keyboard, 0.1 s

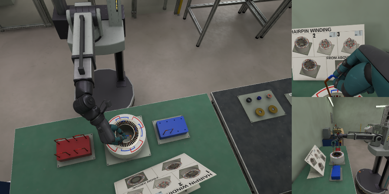R -40 831 239, 67 74 8, 13 -1 -99, 0, tips 15 40 122, 23 53 120, 5 52 123, -8 28 69, -16 30 61. Base. Camera 1081, 6 88 47, 100 -7 0

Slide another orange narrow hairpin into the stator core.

> f14 s1
